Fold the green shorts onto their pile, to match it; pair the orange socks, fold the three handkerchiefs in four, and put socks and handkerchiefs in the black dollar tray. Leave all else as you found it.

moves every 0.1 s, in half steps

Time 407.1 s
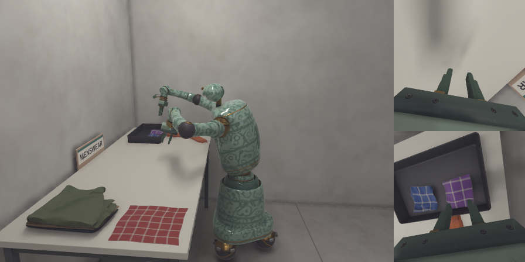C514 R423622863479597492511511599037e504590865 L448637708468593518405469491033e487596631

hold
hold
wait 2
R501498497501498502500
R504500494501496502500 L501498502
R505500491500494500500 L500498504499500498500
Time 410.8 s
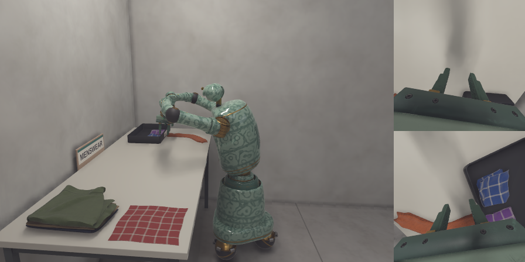C514 R448630797491600500404491527046e496585854 L442630738490599503401490513045e466583667

R513502475502484499500 L500496511
R510500478502486499500 L500496509499502498500
R507500481502490499500 L499496507
R504500489500494500500 L500498504
R504500494500496500500 L501498502498500501500
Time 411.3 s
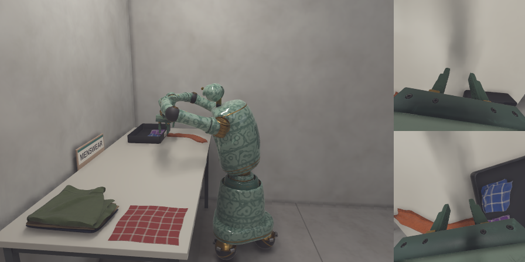C514 R450630792491600501402491516046e495584851 L442630740492600502402491515045e466582670

hold
L502498499500500500500
hold
hold
hold
B500502500
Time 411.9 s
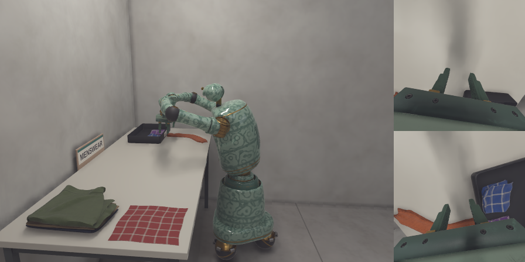C514 R450630791491600501402491515046e494584851 L442630741492600502402491515045e466582671

B499506500
B498510500
B497515501
B497519501
B496523501
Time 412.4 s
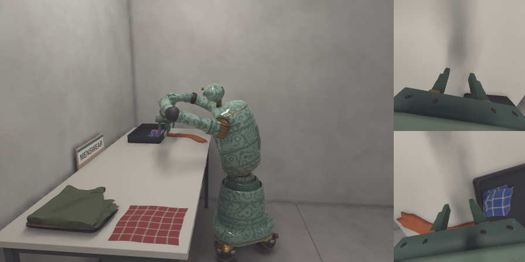C514 R450630785491600501402491515046e494584845 L442630734492600502401491515045e466582664

L500500500 B496527501
B495531501
B494535501
B493538501
B493542501
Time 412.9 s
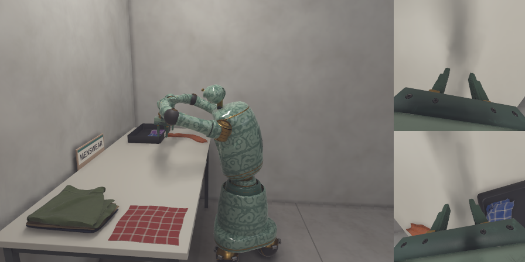C514 R450630767491600501401491515046e494584827 L442630717492600502401492515045e466582647

L502498499 B492546501
B492549501
B491551502
B491554502
B490557502
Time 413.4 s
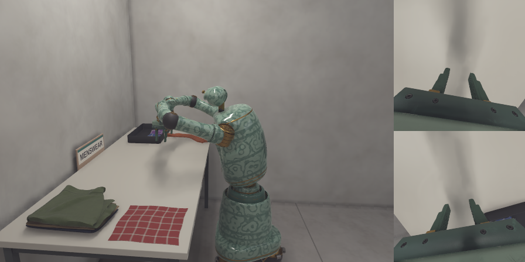C514 R450630740491600501401491514046e494584800 L443630689492600501401491514045e467582620

B490560502
B489562502
B489564502
B489566502
B489567502
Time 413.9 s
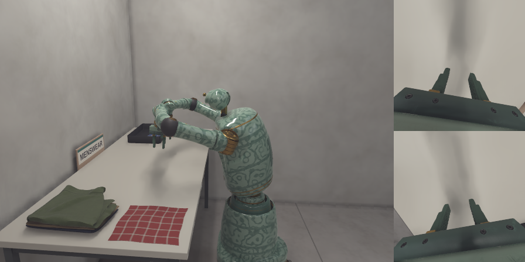C514 R451630705491600501401491513046e494584766 L443630654492600501401491513045e468582585

B488568502
B488569502
B488570502
B488570503
B488570503
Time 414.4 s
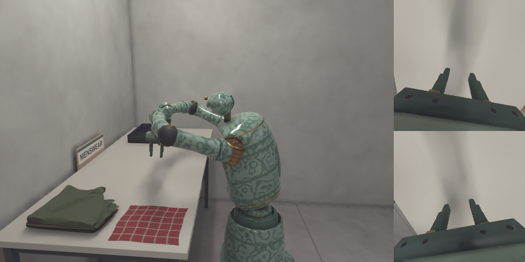C514 R451630667491600501401491513046e494584728 L445630616492600501401491512045e470582547

B488570502
B488570502
B488569502
B489568502
B489567502
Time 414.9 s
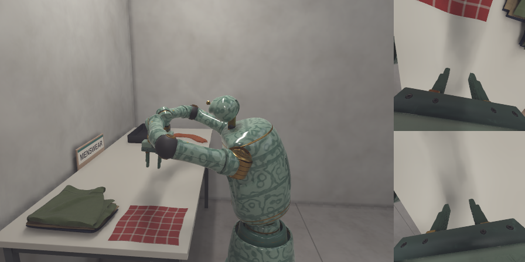C514 R453630628491600501401491512046e495584690 L446630577492600501401491512045e472582508

B489566502
B489564502
B489562502
B490560502
B490558502
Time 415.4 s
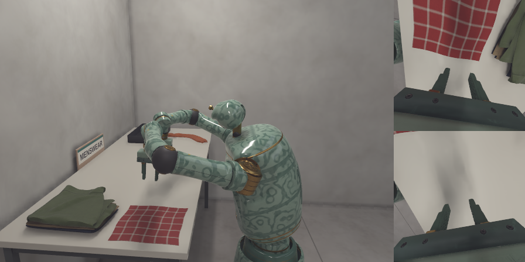C514 R454630593491600501401491511046e495584655 L448630542492600501401491511045e474582473

B491555502
B491552502
B492549502
B492545501
B493542501
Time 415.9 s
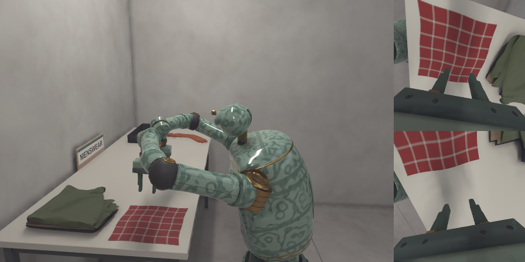C514 R455630565491600501401491510046e496584627 L449630514492600501401491510045e476582445

B493539501
B494535501
B495531501
B496527501
B496523501
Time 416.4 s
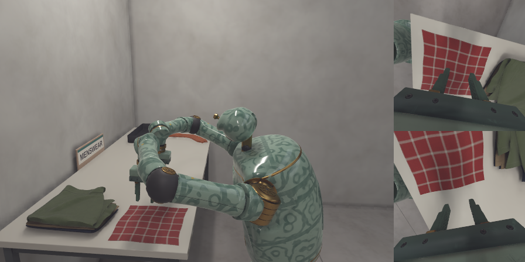C514 R456630546491600501401491510046e497584608 L450630495492600501401491510045e477582427

B496519501
B497515501
B498511500
B499506500
hold
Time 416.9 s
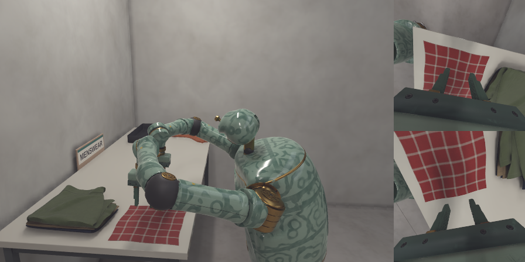C514 R456630538491600501401491510046e497584601 L451630487492600501401491510045e478582419

hold
hold
hold
R502502499 L502502499
R502508499 L502508499
R502518499499500498500 L500518500499500498500
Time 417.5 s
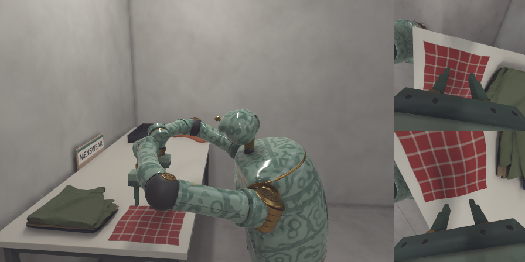C514 R456631538491600501401491510046e497584601 L451631487492600501401492510045e478582419

R502528499 L499528498
R504538500501502497500 L499538498501502497500
R506544499500502496500 L501544497500502496500
R505546498 L499548498500502496500
R504548500498500496500 L499550498498502496500
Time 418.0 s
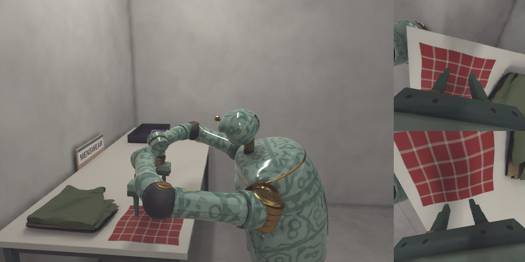C514 R457641538494600501401494511046e495590601 L450641487495600501401495511045e476589418

R504550500500502496500 L499550498498502496500
R504550500500502496500 L499550498500500496500
R506548499500500496500 L499548498500500496500
R504544498498500496500 L499546498
R504538498 L500540500499502498500
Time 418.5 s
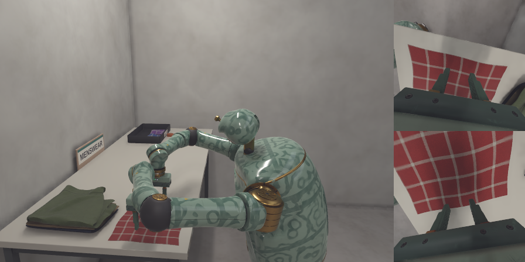C514 R458654538498600500401498512046e494598602 L450655487499600500401499511045e474597419

R504532500499502498500 L501532497
R503522501 L502520499
R502514499 L500512500502500499500
R502504499500500500500
hold
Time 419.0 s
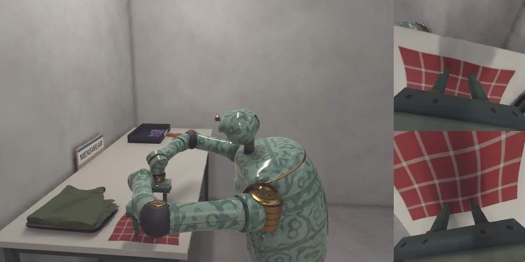C514 R458660538499600500401499513046e494601602 L449660486500600500401500512045e474601419

L502500499
hold
hold
R500502500 L502500499
L502502499
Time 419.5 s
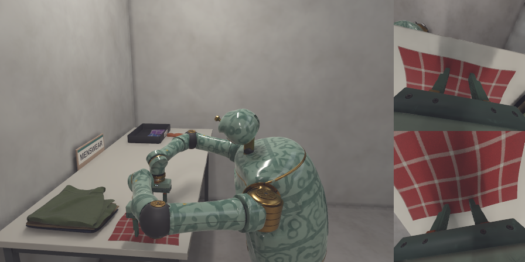C514 R458660538499600500401499512046e494601602 L449661486500600501401500512045e474601418

R502504499 L502504499
R502504499 L500504500
R502504499 L501504502
R503504501
R503504501500500500497 L502504499
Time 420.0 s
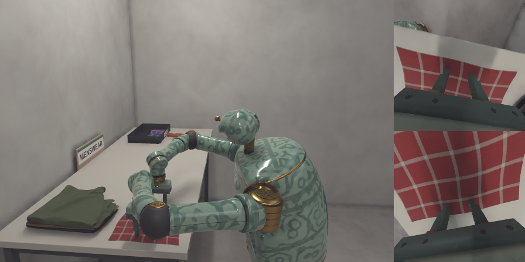C514 R458661538499600500401499512045e493602602 L449662486500600500401500512045e474602419

hold
R500504500
hold
hold
R500504500500500500495 L502504499499500498492
hold
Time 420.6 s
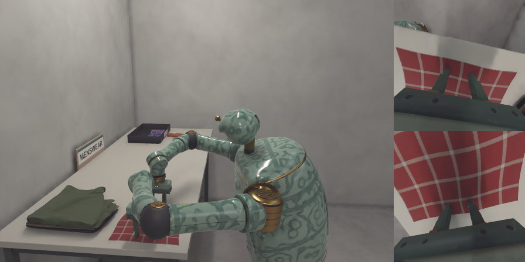C514 R458661538500600500401500512038e493602602 L450662486500600500401500512040e474602419

hold
hold
R500504500500500500493 L500504500500500500494
hold
L502502499
hold
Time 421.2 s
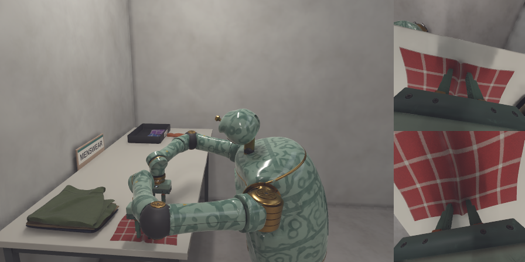C514 R458661538500600500401500512031e493602601 L450662486499600500401499512031e474602419

R500504500501500502493 L500504500499500498493
hold
hold
hold
R500504500500500500494 L502504499500500500494
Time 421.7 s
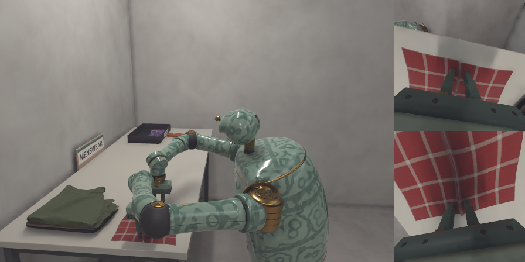C514 R458661538500600501401500512018e493602601 L449662486500600500401500512018e474602419

hold
hold
hold
R498504501498500501493 L500502500500500500493
L500504500
hold
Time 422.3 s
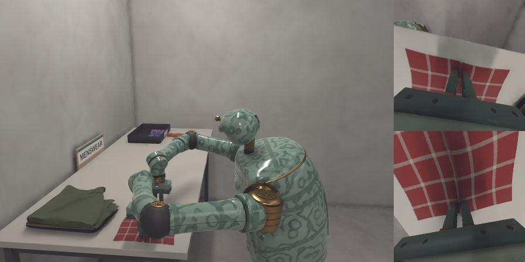C514 R458661538500600500401500512011e493602602 L449662486499600500401499512011e474602419

hold
R500504500500500500496 L502504499501500497496
hold
L500504500500500500503
hold
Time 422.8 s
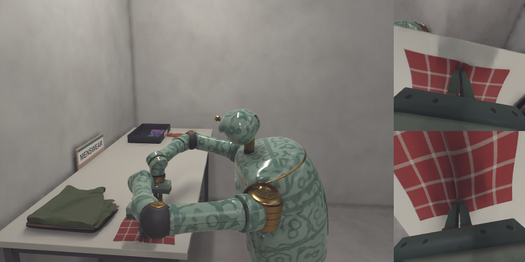C514 R458661538500600500401500512006e493602602 L449662486500600500401500512006e474602419

R501504502500500500495 L502504499500500500495
hold
hold
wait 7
R500502500 L500500500
R500496500 L500494500
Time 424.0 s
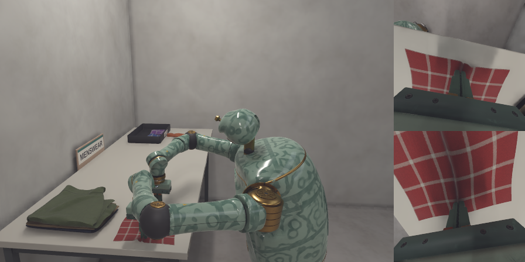C514 R458661538500600500401500512002e493602602 L450662486500600500401500512002e474602419

R501486502 L500484500
R502474499 L500474500
R500464500 L500464500
R497458499 L497458499
R496454500 L496456500
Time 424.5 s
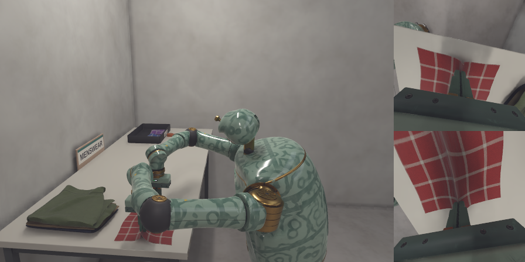C514 R458653538500600500401500512002e494598601 L449653486500600501401500512002e474598419

R494454501 L496456500497500499500
R494456501502500499500 L494456501
R492456501 L492456501
R492456501501500502500 L492458501501500502500
R489456500500500504500 L490456502502500504500
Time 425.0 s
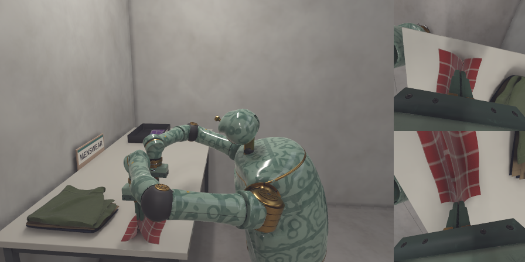C514 R455641538499600500401499512002e494591600 L447642487500600500401500512002e475591421

R484454503501500506500 L484454503501500506500
R477452504501500508500 L477452504500500509500
R473454503501500508500 L473454503500500509500
R470458502501500508500 L470460502501500508500
R469470503502500510500 L467472504502500510500
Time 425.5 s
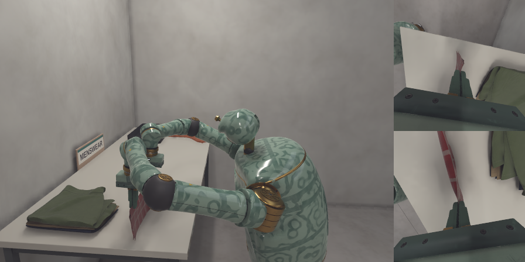C514 R449630539493600501401493512002e495584597 L440631487493600501401493512002e476585423

R465482505502500510500 L465482505501500513500
R461492507501500513500 L463490506501500513500
R459498506502500514500 L459496506502500514500
R457500506502500514500 L457500506502500514500
R457500506502500514500 L457502506502500514500
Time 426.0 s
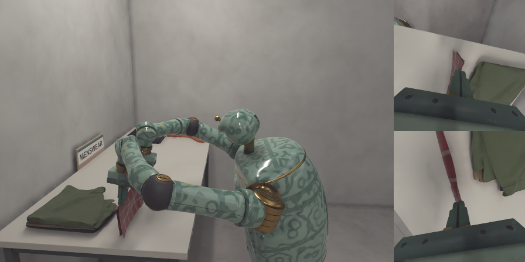C514 R438629540482598503402481512002e494583594 L429629489482598502402481512002e475586426

R460502505501500513500 L460502505501500513500
R469502503500500511500 L467502504502500510500
R477502504501500508500 L477500504501500508500
R487500501501500506500 L488500503501500506500
L496500502
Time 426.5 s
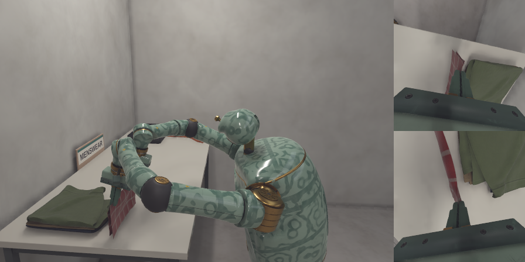C514 R431629541474597504404474512002e493584593 L422630490475597503404474512002e474589428

R500498500
hold
hold
hold
hold
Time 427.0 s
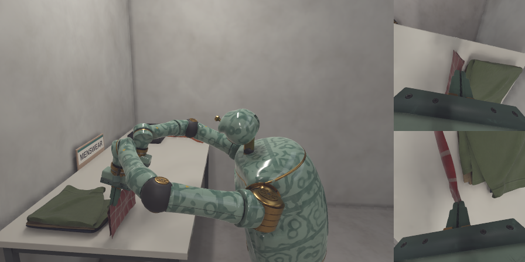C514 R431629541474597504404474512002e493584593 L422630490475597503404474512002e474589428

hold
hold
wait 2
R502500499 L502500499
R504502498 L504502500501500502500
R506506499501500502500 L506506499
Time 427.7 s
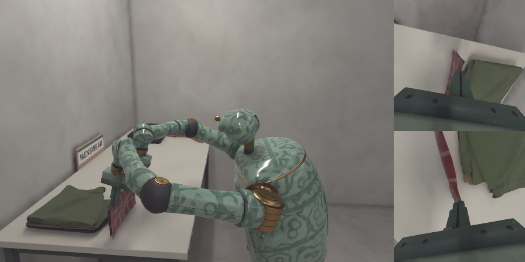C514 R431630541474597504404474512002e493584593 L423631490474597503404474512002e474589428

R509510500500500504500 L508510499500500504500
R513514499500500504500 L512514497500500504500
R516516497500500504500 L516516497501500506500
R519518498501500506500 L519518498501500506500
R523520496501500506500 L523520498501502508500
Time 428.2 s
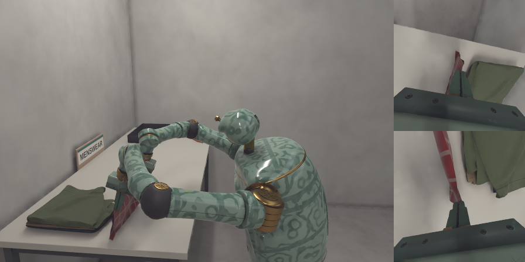C514 R435634541469595504406469512002e494586597 L426635489469595503406469512002e474591424

R525520497501500508500 L525520497501500508500
R527518497500500509500 L526518495501500508500
R527516497500500509500 L527516497501500508500
R529514496501500508500 L529514496501500508500
R529514496501500508500 L529514496501500508500
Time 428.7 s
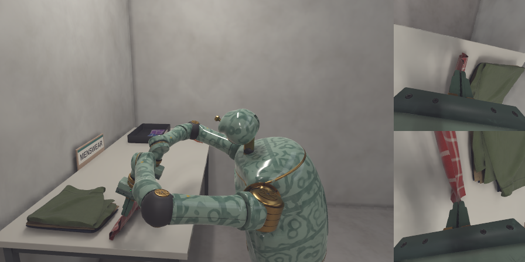C514 R441639540462592505408461511002e496589601 L433640488461592505409461511002e475593418

R529514496501500508500 L529516496501500508500
R529518496501500508500 L529516496501500508500
R529518496501500508500 L529518496501500506500
R527518497501500506500 L527518497501500506500
R527518497501500506500 L527518497501500506500
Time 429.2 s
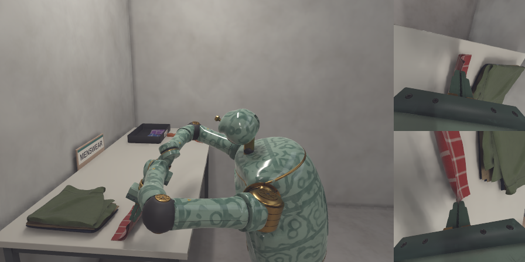C514 R448644539455589506411455511002e497590604 L440644488455589506412455511002e476595414

R527518497501500506500 L527520497501500508500
R527518497501500508500 L527520497501500508500
R527520497501500508500 L527518497501500506500
R527520497501500506500 L524518496499500507500
R527520497501500506500 L524520496499500507500
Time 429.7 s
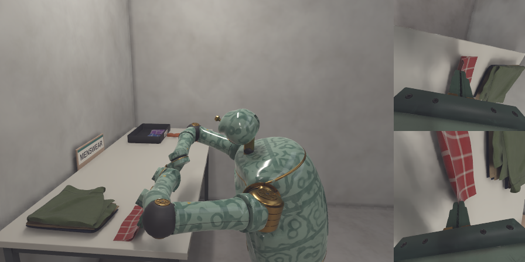C514 R455649538449586506415449511002e497592605 L446650487449586506415448511002e477597412

R525518497501500506500 L527520497501500508500
R527518497501498508500 L527520497501500508500
R527518497502498510500 L525518497501500508500
R527518497502500510500 L525518497500500511500
R524518496502500510500 L524518496500500511500
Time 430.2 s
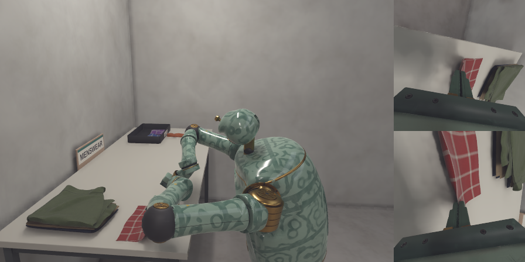C514 R462655537442581507419442510002e497594605 L453655486442581507420441510002e477599412

R523516496500500509500 L523516496501500508500
R521514497500500509500 L521514497501500508500
R517512499501500506500e494492487 L516510497501500506500
R513508499502500505500e494484487 L514508496500500504500
R510504498e496484486 L508504499500500504500
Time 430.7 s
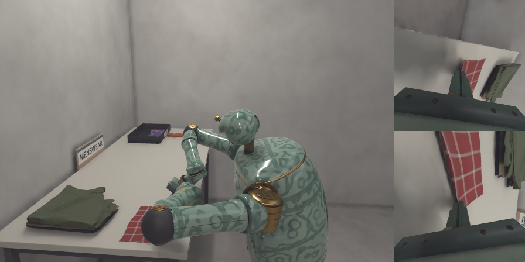C514 R466658537437577508423436509002e495593602 L457659485437577508423436509002e476602412

R506502499e498486490 L506502499
Re499490494
hold
hold
hold
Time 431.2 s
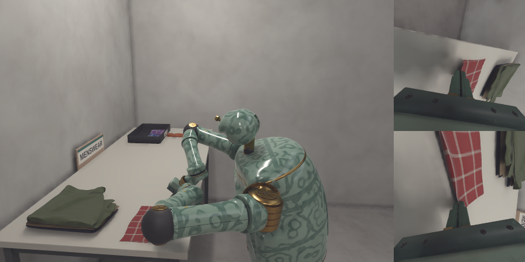C514 R466658537437577508423436509002e495591600 L458659485436577508424436510002e476602413

R500498500499500503510 L500498500500500500510
Re501490497
R503496501
R502496499500500500505 L503496501501500502505
R500496500
